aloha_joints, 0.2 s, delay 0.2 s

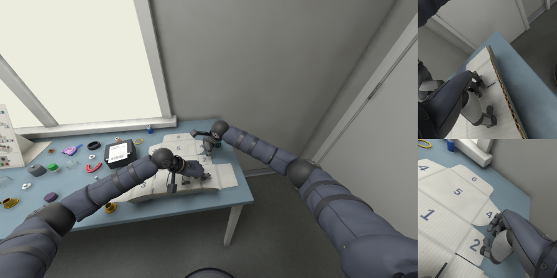R joints 63 20 -66 77 47 -71 47, 639 -46 24, -14 12 -98, 98 13 -12, 7, tips 17 31 106, 18 62 108, 6 43 74, -10 40 66, -22 39 60. L joints 52 31 -66 102 66 -63 -22, 487 15 -1, 12 3 -99, -16 99 1, 29, tips 16 -16 107, 16 -76 106, 6 -44 75, -10 -40 66, -22 -39 60. Torso joints 630. Base. Camera 131 -8 551, 76 -8 -65, -10 -99 0
[0.913, 0.538, -1.148, 1.787, 1.149, -1.092, -0.388, 0.30, 0.016, -0.016, 0.107, 0.016, -0.076, 0.106, 0.006, -0.044, 0.075, -0.010, -0.040, 0.066, -0.022, -0.039, 0.060, 1.103, 0.357, -1.149, 1.352, 0.816, -1.233, 0.825, 0.07, 0.017, 0.031, 0.106, 0.018, 0.062, 0.108, 0.006, 0.043, 0.074, -0.010, 0.040, 0.066, -0.022, 0.039, 0.060, 0.630, 0.000, 0.000, 0.000]

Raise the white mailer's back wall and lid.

[0.896, 0.529, -1.164, 1.753, 1.150, -1.079, -0.417, 0.32, 0.016, -0.016, 0.107, 0.015, -0.082, 0.111, 0.006, -0.044, 0.075, -0.009, -0.040, 0.066, -0.021, -0.039, 0.060, 1.086, 0.348, -1.153, 1.319, 0.809, -1.202, 0.810, 0.07, 0.017, 0.031, 0.106, 0.018, 0.062, 0.107, 0.006, 0.043, 0.075, -0.010, 0.041, 0.066, -0.021, 0.040, 0.059, 0.628, 0.000, 0.000, 0.000]
